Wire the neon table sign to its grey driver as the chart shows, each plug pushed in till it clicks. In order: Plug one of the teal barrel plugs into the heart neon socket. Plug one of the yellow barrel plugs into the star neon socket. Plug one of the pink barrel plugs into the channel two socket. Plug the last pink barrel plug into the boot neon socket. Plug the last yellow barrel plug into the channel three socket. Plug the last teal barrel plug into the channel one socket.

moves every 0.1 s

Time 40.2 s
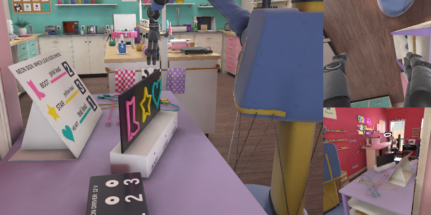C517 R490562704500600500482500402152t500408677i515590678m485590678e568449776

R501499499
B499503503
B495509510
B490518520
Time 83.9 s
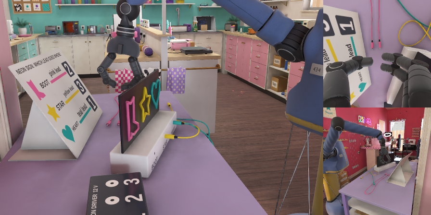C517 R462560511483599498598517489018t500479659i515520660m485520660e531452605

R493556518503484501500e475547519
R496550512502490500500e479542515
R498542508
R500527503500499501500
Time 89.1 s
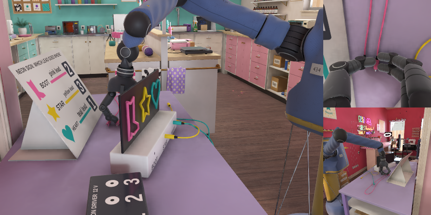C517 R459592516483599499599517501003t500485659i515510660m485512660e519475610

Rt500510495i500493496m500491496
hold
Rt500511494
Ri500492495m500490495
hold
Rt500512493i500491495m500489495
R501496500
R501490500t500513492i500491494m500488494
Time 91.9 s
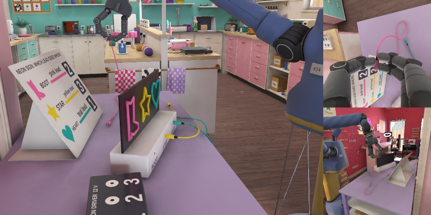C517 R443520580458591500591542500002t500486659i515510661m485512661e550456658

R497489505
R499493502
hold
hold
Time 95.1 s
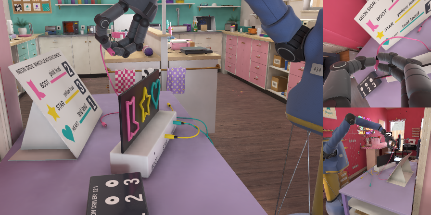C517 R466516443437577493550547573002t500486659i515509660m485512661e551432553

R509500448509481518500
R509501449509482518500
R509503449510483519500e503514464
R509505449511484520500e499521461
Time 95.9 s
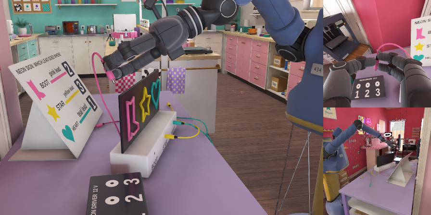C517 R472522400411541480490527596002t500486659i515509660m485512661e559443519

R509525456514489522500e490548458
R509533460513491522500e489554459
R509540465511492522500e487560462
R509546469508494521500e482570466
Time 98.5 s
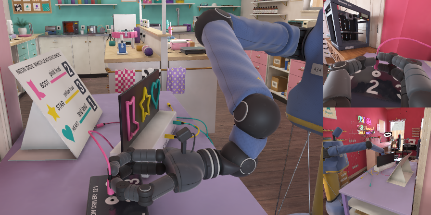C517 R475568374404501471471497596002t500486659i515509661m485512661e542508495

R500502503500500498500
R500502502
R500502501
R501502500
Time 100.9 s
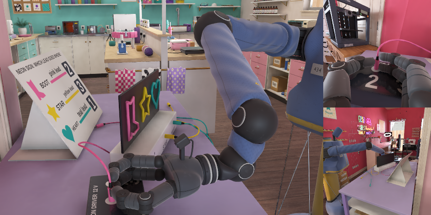C517 R474572375404503471471498596012t500481659i515516660m485516660e542510495

R508494503t500497500i500504501m500504501
R514488505t500500499i500501500m500501500
R519476510500500499500
R520463515498500498500
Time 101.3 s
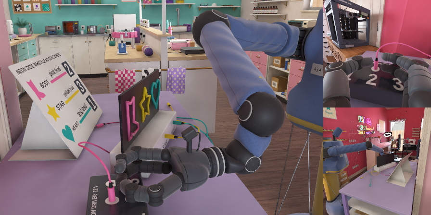C517 R479568377404503471470498596019t500479658i515520660m485520660e540508497

R514450519495499495500
R506443520492498490500
R496440521488497485500
R492443521485496480500
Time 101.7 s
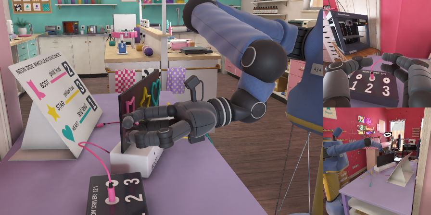C517 R482547385407513467468512594019t500479658i515520660m485520660e532496512

R489451523483497478500
R487455526481498476500
R487464528482499476500
R486469531483501477500
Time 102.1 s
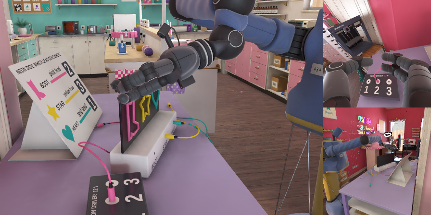C517 R478531393414530459473541587019t500479658i515520660m485520660e522489536

R485475534483503476500
R484480538483505475500
R483485542484507474500e487503547
R483491544485509474500e492493546
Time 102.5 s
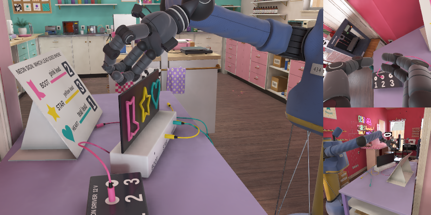C517 R470522410427550454501568573019t500479658i515520660m485520660e515490555

R484496545485512474500e496486545
R485502545486514474500e498486542
R487507544488516474500e502481538
R487511544489518474500e503483534
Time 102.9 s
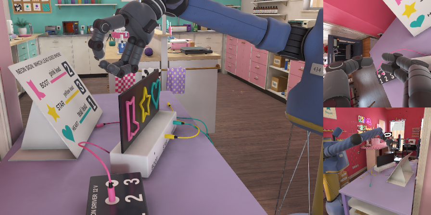C517 R464523429439565455540574554019t500479658i515520660m485520660e514483573

R489513543491519476500e504484528
R490515541493520477500e505485522
R491516539495521478500e506484516
R491517538496522479500e507483511
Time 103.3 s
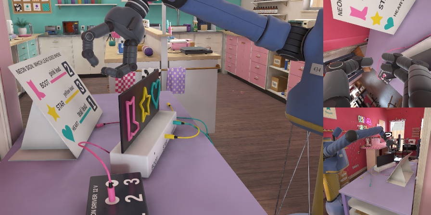C517 R459531446451579462575560529019t500479658i515520660m485520660e516476584

R492518536498523481500e510478506
R492519537499524482500e512474501
R493519536501524483500e513473495
R493521536502525484500e512476489
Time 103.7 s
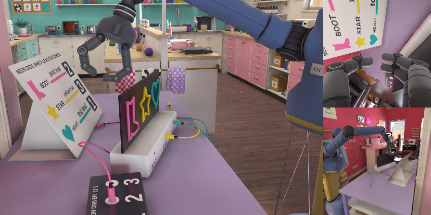C517 R455539462463589474592538498019t500479658i515520660m485520660e521465586

R493522535504526485500e510482483
R493524536506527486500e507489478
R493524536507528488500e506492473
R493526536508528489500e502499471
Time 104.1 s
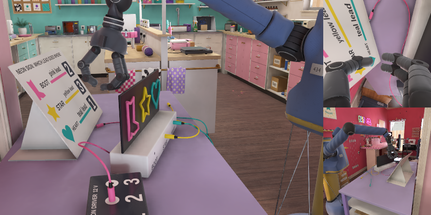C517 R452550478475597492591521464019t500479658i515520660m485520660e525459580

R493528538508528490500e501502471
R492531539508527492500e496510477
R493534540507524495500e490519490
R493538541505521498500e486524504
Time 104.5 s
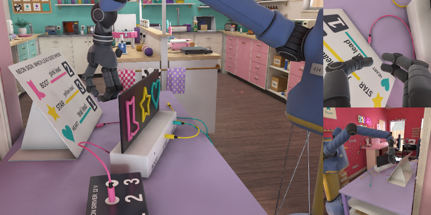C517 R448563494487599509573516434019t500479658i515520660m485520660e524461573

R493542541503516500500
R495542536501510500500
R497536525
R499528515
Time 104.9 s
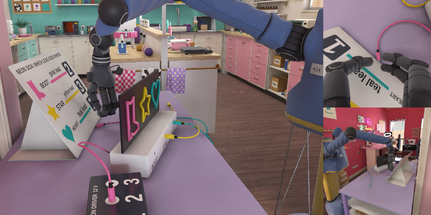C517 R445581509490599513561516423019t500479658i515520660m485520660e519471582

R500517505501500501500
R501510502
R502504500
hold
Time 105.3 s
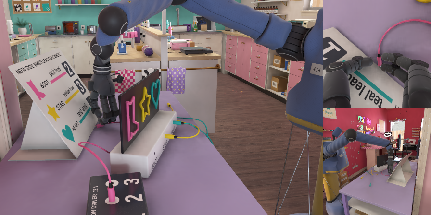C517 R445586511489598514561517423019t500479658i515520660m485520660e517474583

hold
hold
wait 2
R501498499
R501498498
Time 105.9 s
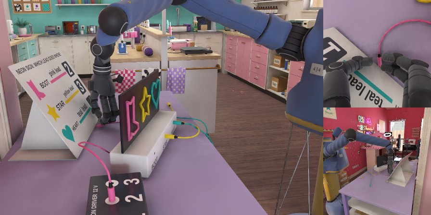C517 R445586511489599514561517423019t500479658i515520660m485520660e517474584

hold
hold
hold
R502499500
R502502500
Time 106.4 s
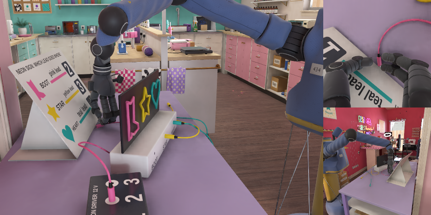C517 R445587510489598514561517423019t500479658i515520660m485520660e517474583

R502504499
R502504499
R502504499
R502504500
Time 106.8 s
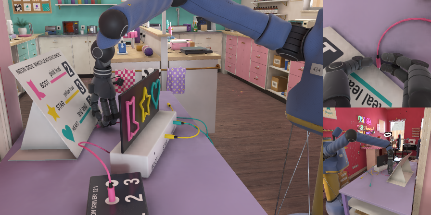C517 R445589510489598514561517423019t500479658i515520660m485520660e517475583

R502504500
R501503500e499503496
R501503499
R502501499
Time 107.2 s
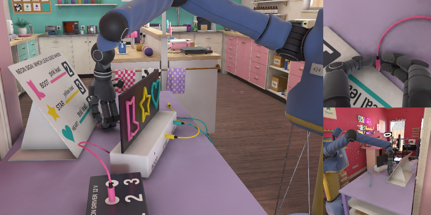C517 R445591510489598514561517423019t500479658i515520660m485520660e517475583

R502502500
R501502500
R501498500
hold
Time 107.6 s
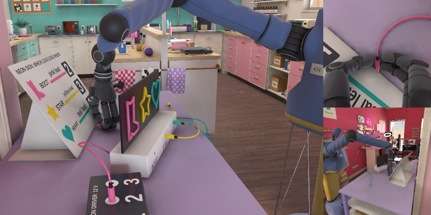C517 R445591510489598514561517423018t500479658i515520660m485520660e517476583

hold
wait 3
R502498499499500499500
R502498498497500498500
R503499497496500497500
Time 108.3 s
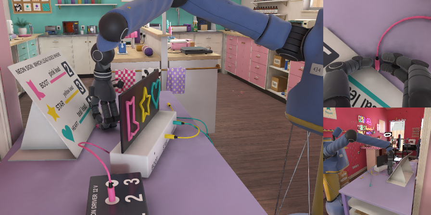C517 R445591510491599512561515423018t500479658i515520660m485520660e516476584

R503499497495500497500
R504500496495500496500
R504500497495500496500
R503499498
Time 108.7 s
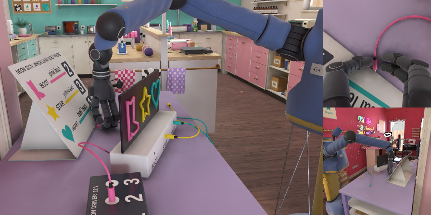C517 R447592508496600505562507422018t500479658i515520660m485520660e516478588

hold
hold
hold
hold
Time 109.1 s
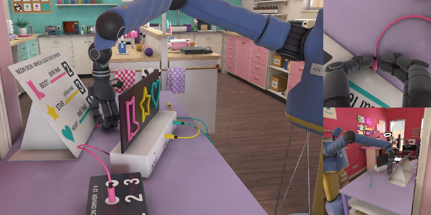C517 R447592508497600504562505422018t500479658i515520660m485520660e515478588

hold
hold
Rt500505500i500495500m500495500
hold
R501499499i500495500m500495500
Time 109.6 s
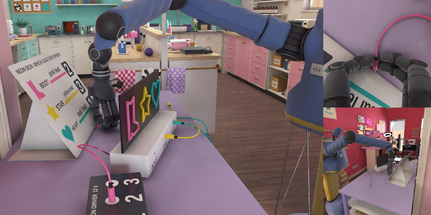C517 R447592508497600504562505422011t500482658i515516660m485517660e515478588

Rt500503500i500495500m500495500
Rt500498500i500495500m500495500
Ri500495500m500495500
Ri500495500m500501500
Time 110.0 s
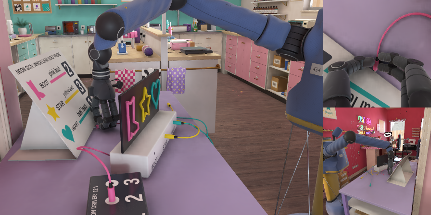C517 R447592508497600504562505422006t500483658i515511660m485512660e515479588

Rt500503499i500499499m500498499
R501499500t500510495i500495496m500494496
R501500500t500513494i500493495m500490495
Ri500493496
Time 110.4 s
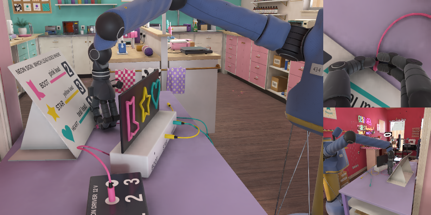C517 R447592508497600504562505422003t500485658i515509659m485511660e515479588

Ri500492496
R502500500t500511494m500490495
Rt500512494i500491496m500489495
Rt500512493i500491495
hold
Rt500513492i500490494m500488494
hold
R501499500t500514492i500489494m500487494
hold
Rt500515491i500488493m500486493
hold
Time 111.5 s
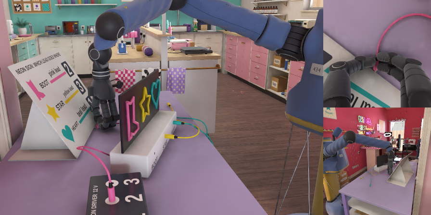C517 R447592508496600504562505422002t500485658i515508660m485511660e515479588

Rt500516490m500485492
R502495500
R504489500
R507478498
R510465495
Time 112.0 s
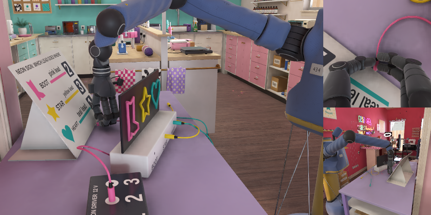C517 R448588508497600504562505422002t500485659i515508660m485511660e516477589

R511454491
R510448486499500501500e510477490
R509447481498500502500e515469486
R508446477497500503500e518465486
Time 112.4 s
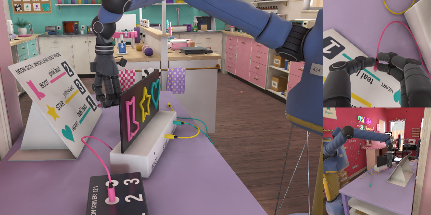C517 R451568503495600502562505422002t500485659i515508660m485511660e521465587

R507448473496500504500e515472489
R505451469494500506500e511480492
R504456464494500507500e509486492
R504461459493500507500e507490488
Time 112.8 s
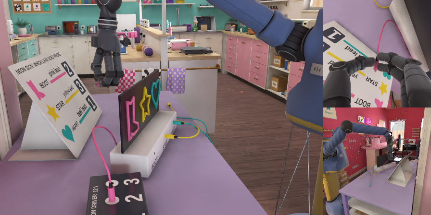C517 R453549491487599495562504421002t500485659i515508660m485511660e528455584

R503466453493500507500e505493484
R502474451493500507500e503497481
R501479448493500507500
R501484447493500507500
